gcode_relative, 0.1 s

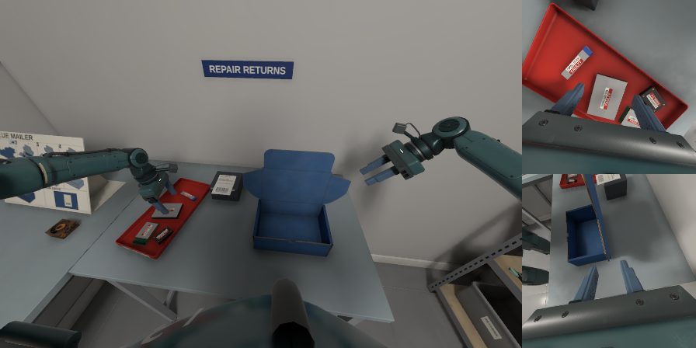R 562 -271 224, 1 67 -74, 100 -1 0, 40. L 511 413 71, 6 -16 -98, -98 -19 -3, 86. Base. Head 7 40. Camera 114 11 580, 76 9 -65, 12 -99 0

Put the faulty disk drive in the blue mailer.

T2 G91 G1 X0.7 Y2.8 Z-0.5 A0.0 B0.0 C-0.4 S85.9
